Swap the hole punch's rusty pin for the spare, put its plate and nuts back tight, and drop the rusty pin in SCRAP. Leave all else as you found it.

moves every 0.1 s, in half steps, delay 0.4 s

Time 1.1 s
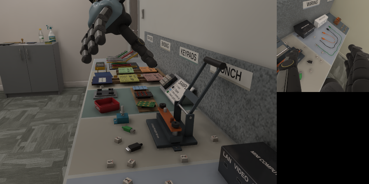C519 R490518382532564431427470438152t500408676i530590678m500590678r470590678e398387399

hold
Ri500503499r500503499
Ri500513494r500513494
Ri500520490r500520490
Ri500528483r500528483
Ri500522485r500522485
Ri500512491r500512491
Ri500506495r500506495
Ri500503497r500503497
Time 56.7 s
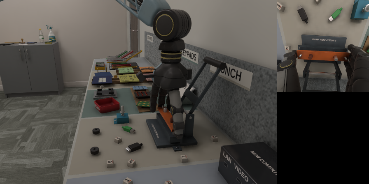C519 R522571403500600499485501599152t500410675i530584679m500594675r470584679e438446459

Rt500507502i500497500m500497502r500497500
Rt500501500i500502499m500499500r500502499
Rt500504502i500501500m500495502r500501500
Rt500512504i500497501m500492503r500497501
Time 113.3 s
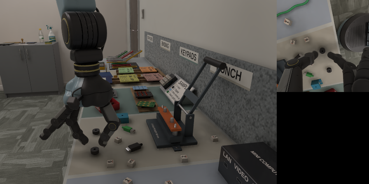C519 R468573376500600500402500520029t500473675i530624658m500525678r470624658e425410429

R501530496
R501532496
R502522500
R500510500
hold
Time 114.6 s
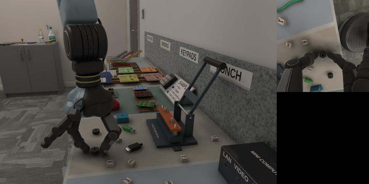C519 R468579376500600500402500520027t500473676i530624657m500524678r470624658e429414427

Rt500513495i500493506m500479491r500494505
Ri500492506r500493505
Rt500514495i500492506m500479491r500494504
Ri500492506r500496503
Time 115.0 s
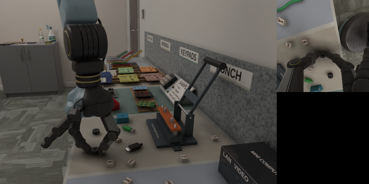C519 R468579376500600500402500520019t500477676i530624657m500520678r470623659e429414427

Ri500492505
Ri500492505r500501499
R500498500i500492505
R500484500t500513495i500492505m500480492
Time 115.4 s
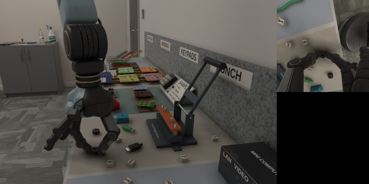C519 R468579376500600500402500520016t500478675i530615664m500518677r470609669e429414427

R500466500i500492505r500497502
R504438501i500494503r500495503
R515418503
R544414507
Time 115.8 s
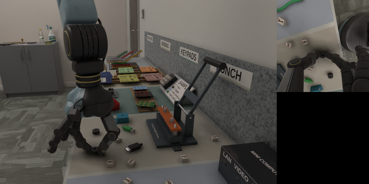C519 R468579376500600500402500520016t500479675i530606671m500518677r470608670e429414427

R572426512i500498500r500498501
R597452517
R610478518i500498501r500498501
R616494519
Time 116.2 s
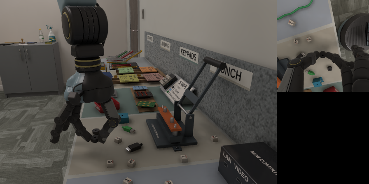C519 R470568376500600500402500520016t500479675i530598675m500518677r470604673e422408430

R617500521
R612502520502500498500
R608502519
R597502515e538544488
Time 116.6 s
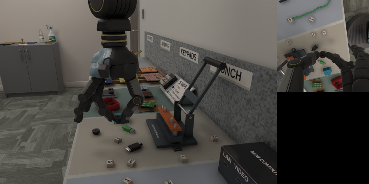C519 R487556379499600500402499520016t500479675i530595676m500518677r470602674e423411436

R580500514e533538489
R559500510
R540500508
R521502504
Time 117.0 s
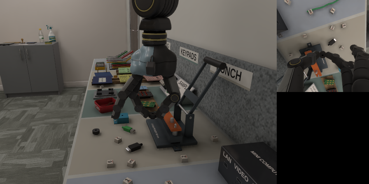C519 R513557384499600500402499520016t500479675i530595676m500518677r470601674e435425438

hold
hold
hold
R498514498
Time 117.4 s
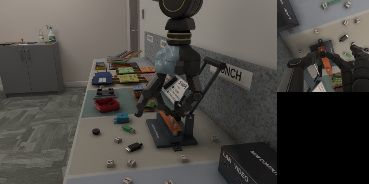C519 R524557386499600500402499520016t500479675i530595676m500518677r470601674e438430437

R495526497
R495528497
R498520498
R498512500
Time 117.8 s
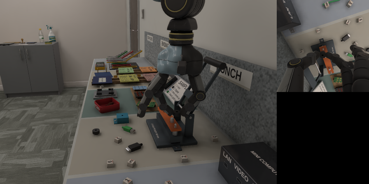C519 R525557386500600500402500520016t500479675i530595676m500518677r470601674e439430437

R500510500
R500508500
R500508500
R500508500
